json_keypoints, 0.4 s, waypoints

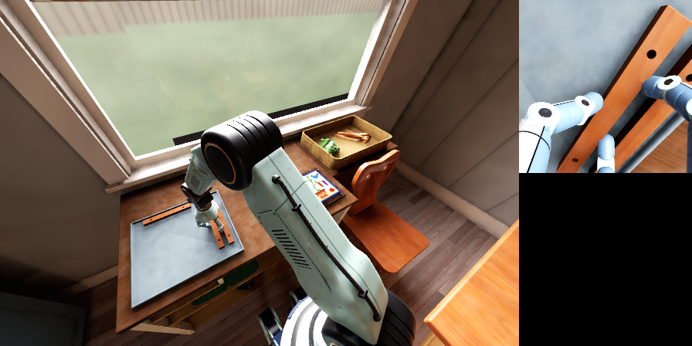R 459 181 27, 0 0 -100, -2 -100 0, 50, tips 0 -11 147, 38 22 148, -37 22 147. Base. Camera 45 172 717, 61 -33 -72, -48 -88 0
{"arm": {"points": [458.2, 181.2, 146.7, 459.1, 215.7, 26.6, 458.0, 146.0, 26.8], "thumb": [0.0, -11.4, 147.4], "index": [37.8, 22.0, 147.5], "middle": [-37.3, 22.1, 146.8]}, "base": [0.0, 0.0, 0.000]}

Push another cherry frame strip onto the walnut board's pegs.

{"arm": {"points": [457.9, 181.3, 177.1, 458.6, 208.5, 57.0, 457.7, 153.6, 57.1], "thumb": [0.0, -4.5, 144.3], "index": [35.9, 15.9, 147.2], "middle": [-35.2, 15.8, 146.3]}, "base": [0.1, 0.0, 0.000]}
